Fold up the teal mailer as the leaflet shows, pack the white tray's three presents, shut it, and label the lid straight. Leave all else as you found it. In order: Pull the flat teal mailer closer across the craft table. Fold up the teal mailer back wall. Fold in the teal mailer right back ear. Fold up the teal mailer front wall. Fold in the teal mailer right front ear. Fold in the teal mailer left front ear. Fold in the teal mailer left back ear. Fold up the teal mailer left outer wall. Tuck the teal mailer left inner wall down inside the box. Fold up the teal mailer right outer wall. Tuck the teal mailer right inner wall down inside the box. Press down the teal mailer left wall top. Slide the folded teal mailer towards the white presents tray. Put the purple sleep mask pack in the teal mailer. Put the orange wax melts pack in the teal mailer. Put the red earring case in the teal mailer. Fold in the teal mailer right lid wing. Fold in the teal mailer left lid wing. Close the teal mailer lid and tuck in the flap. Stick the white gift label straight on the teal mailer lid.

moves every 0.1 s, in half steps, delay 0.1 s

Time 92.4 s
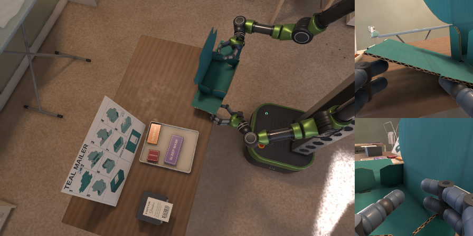C569 R564780450426502433433491574020t500480646i512517647m488518647e665749463 L550795374413493548545526585059t500539646i512462647m488462647e667757340

L473474527473514524500
Rt500501500m500505501 L487468529463510534500
L501464531455510546500
L509464532453510552500
Rt500500499 L511466532457514556500t500501500
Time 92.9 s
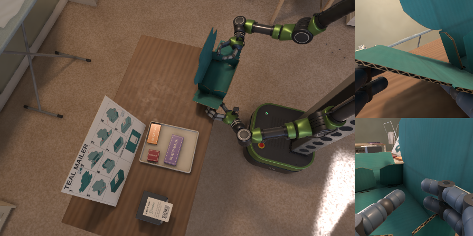C569 R564780450426502433433491574019t500481646i512517647m488518647e665749463 L547789380419487558544552573059t500538646i512462647m488462647e665757340

Rm500504501 L513470531460520556500
L513476531463526556500
Rt500499500 L511480529466532555500
L511484529466536553500
L511484529464540551500t500502500
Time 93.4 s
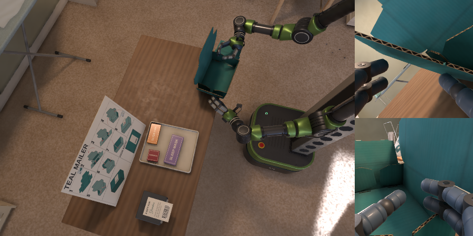C569 R564780450426502433433491574018t500482645i512517647m488518647e665749463 L549783386436476573527582550059t500538646i512462647m488462647e661757339

Rm500503501 L510484528461542546500
Rt500499501 L508484529460544542500
L508484529458546537500
L508486529460546532500t500502500
L507490522470534521500t500502500
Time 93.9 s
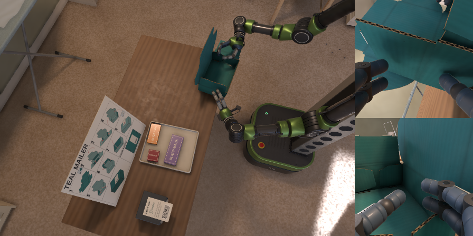C569 R564780450426502433433491574018t500482646i512517647m488517647e665749463 L552781392467483593510597521059t500539645i512462647m488462647e652756339

L504494514482520511500
Lt500503500
hold
L502500507500502500500
Rm500505502
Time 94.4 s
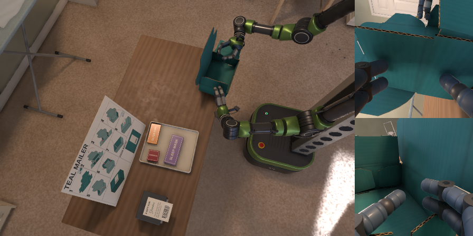C569 R564780450426502433433491574018t500482646i512517647m488517647e665749463 L553780393480492598504600509059t500539645i512462647m488462647e649755339

hold
Rt500505500i500496500m500498501 L502500507500500500500t500502501
R501514501t500506500i500495500m500495500 L508498512483500506500
R502514504t500506500i500495500m500494500 L512494516465504514500t500503501
R502512504t500502500i500498500m500498500 L512492522450506519500
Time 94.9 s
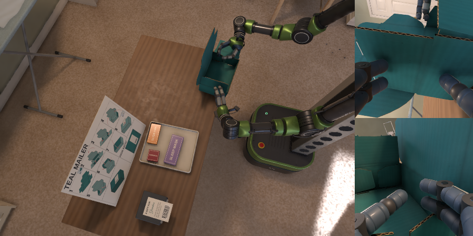C569 R564780450426502433433491574009t500487646i512513647m488512647e665749463 L553780394481496598502600504059t500539645i512462647m488462647e650755340

R503512506t500511495i500491497m500492497 L512494522443510521500
Rt500520490i500485493m500485493 L510496525439510523500
R503514503i500486494 L510498525437510521500
Rt500507496i500493497m500490496 L510500525436508523500t500497500i500503500m500502500
R504512501t500502500i500496499m500494498 L510502525434506522500t500493499i500505499m500505499
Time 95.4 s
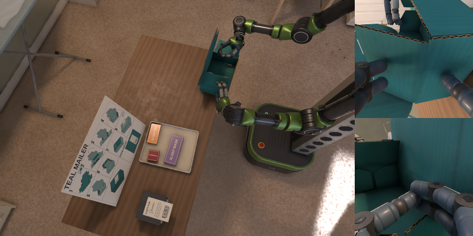C569 R563781451426501433433491574000t500500640i512505644m488506645e665749464 L555780398485531594487593467062t500541646i512462647m488462647e651755342

Rt500499501i500498500m500496499 L508504524434506522500t500490498i500508499m500507499
Rt500498501i500499500m500497499 L508506524434506522500t500501500i500500501m500498500
Rt500498501i500500501m500498499 L507508522433506520500t500504501i500499501
Rt500497502i500501501m500499500 L507512522433506517500t500505501i500497501
Rt500496502i500502501 L505514521431506516500
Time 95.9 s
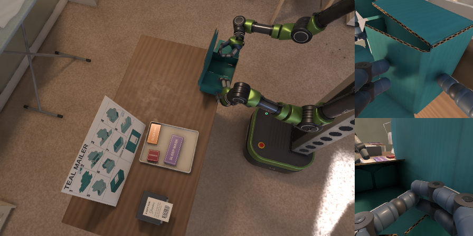C569 R564781451426501433433491574000t500497642i512506645m488507645e665749464 L557782401483566573472568432058t500538646i512462647m488463647e650755346

Rt500496502m500500501 L505518521437506513500
L504514514454506509500i500501500
Rt500497501 L502510510472504504500
Ri500501501 Li500502500
Rm500500499
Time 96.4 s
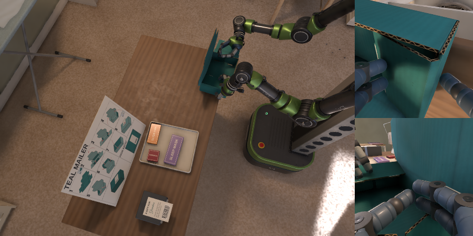C569 R564781452426501433433491574000t500493644i512507646m488508647e665749464 L558785404480585549465541415060t500539646i512461647m488462647e647754351

L500502500499500501500i500502500
hold
Li500503500
Rt500498501i500501500m500500501 L500502500497498500500t500496500i500501500m500504500
L499508504485498502500t500495500i500501500m500505500
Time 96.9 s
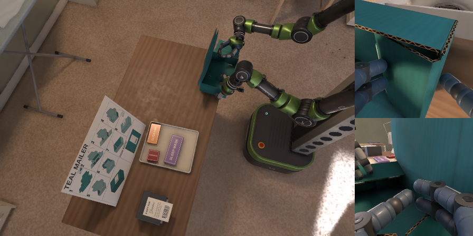C569 R564781452426502433433491573000t500492645i512508647m488508646e665749464 L558785404479585548465540415060t500539646i512461647m488462647e647754351

L500516508470496503500t500495500i500500499m500505500
L499524510461498505500t500500499m500505500
L500526508455500505500t500501500m500505500
L500524506455500505500i500500501m500505500
L499520501456500506500t500494499i500504500m500504499
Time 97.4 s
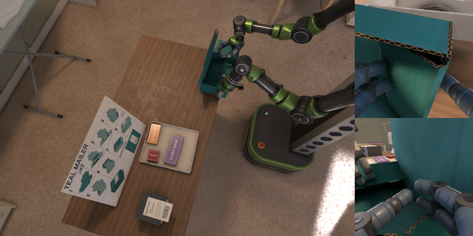C569 R564781452426502433433491573001t500491645i512509647m488509647e665749464 L557788405477593530465521408055t500537645i512461646m488469647e645752356

L499518499459500506500t500493499
L497516497461500505500t500493499i500505500m500503500
L498516496465500503500i500504500m500503500
L498512496468500503500t500496500i500504500m500504500
L498512496472500501500t500496500i500504500m500505500
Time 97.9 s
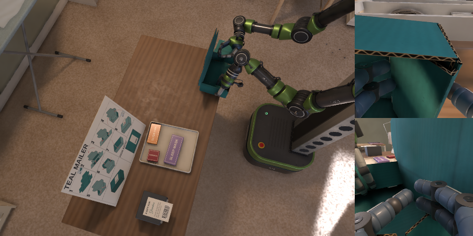C569 R564781452426502433433491574001t500491645i512509647m488509647e665749464 L557792404473596505465495406043t500530645i512466646m488473646e642751362

L498508496475500501500
L497506494t500496500i500503500m500505500
L498502493489500501500t500496500i500504500
L497500492t500496500
L498500490t500495499i500504499m500504499
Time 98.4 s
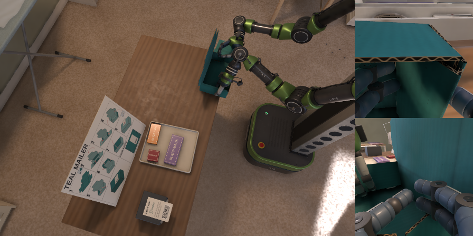C569 R564781452426502433433491574001t500491645i512509647m488509647e665749464 L556793403473596492465482408034t500525645i512471646m488477646e641749365

L497500489i500503500m500505499
L497500489t500496499i500503500
hold
Li500502500m500505499
Lt500499500m500505499
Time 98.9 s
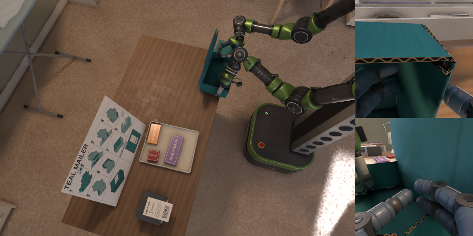C569 R564781452426502433433491574001t500491645i512509647m488509647e665749464 L556793401472596491465481408026t500520644i512474646m488478646e641750364

Lt500499500i500502499m500505499
Lt500499500m500505499
Lt500499500i500502500
R501500499500500500500
Lt500499500m500505499
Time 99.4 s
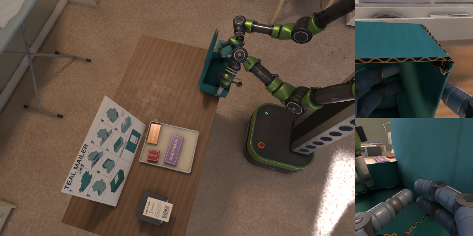C569 R564781452426502433433491574001t500491645i512509647m488509647e665749464 L556793401472596491465481408024t500519644i512476646m488480646e641750364

Lt500499500
Lt500498500i500502500m500505499
Lt500497499i500503499m500506499
Lt500496499i500504499m500507499
Lt500495498i500504499m500508498
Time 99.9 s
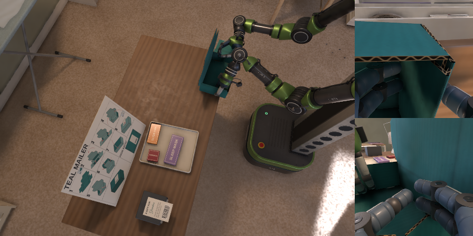C569 R564780452426502433433491573001t500490645i512509647m488508647e665749464 L556793401472596491465481408021t500518644i512478645m488482646e641750364

Lt500494498i500504499
Lt500493498i500504499m500508498
Lt500493498i500504499
L501498499503500500500t500492498i500504499m500509497
R501504499 L500498497511500497500t500491497i500505499m500510497
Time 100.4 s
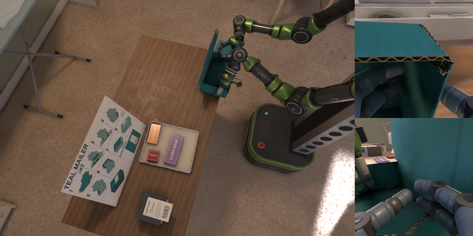C569 R564780452426501433433491573001t500490645i512509647m488508647e665749464 L556793401472596491465481408016t500516643i512482645m488484646e641750364

R501508499 L500496494520500493500t500490497i500505499
L498496493525500490500t500489496i500506499m500511496
R501510499 L498494493526500492500t500488496m500512496
L498496493525500490500i500508498m500514495
L500496494522500493500t500488495i500509497m500515494
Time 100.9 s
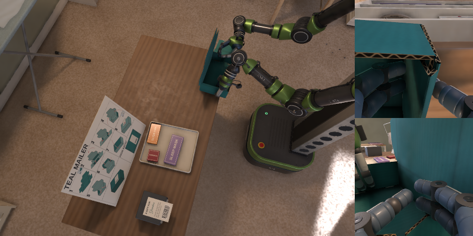C569 R564780452426501433433491573001t500490645i512509647m488508647e665749464 L556792400477597503465495407011t500513643i512483645m488485647e641751361

L498496496515500495500t500488495i500510496m500517493
L500498497t500488495m500517493
Lt500487495i500510496m500518492
Li500511496m500519492
Lt500487495i500512496
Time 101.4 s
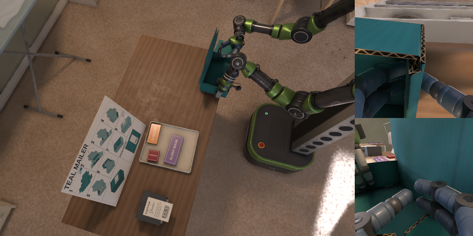C569 R564780452426501433433491573001t500490645i512509647m488508647e665749464 L555792400480597511464503407009t500511642i512485645m488486647e641751359

Lt500486494i500512495m500520491
hold
Lt500485493i500513495m500521490
hold
Lt500483492i500514494m500523489
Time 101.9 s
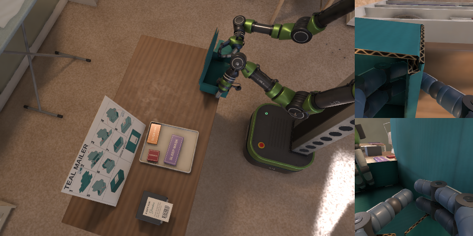C569 R564780452426502433433491573001t500490645i512509647m488508647e665749464 L555792400480597511464504407007t500511642i512486645m488486647e641751359

hold
Lt500482491i500515493m500524488
L501498499
L503498497t500481491i500516493m500525488
hold
